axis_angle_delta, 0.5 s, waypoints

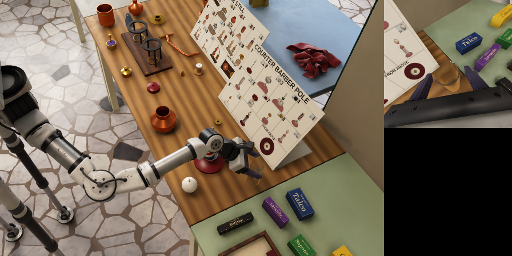R 936 -327 110, 70 -28 -65, -36 -93 1, 76. Base. Camera 480 -841 1180, 22 56 -80, 94 -35 2

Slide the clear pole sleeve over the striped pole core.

position: 0.5 -0.2 -0.9; rotation: -0.47 -0.85 -0.25 0.1
base: 0.0 0.0 0.0
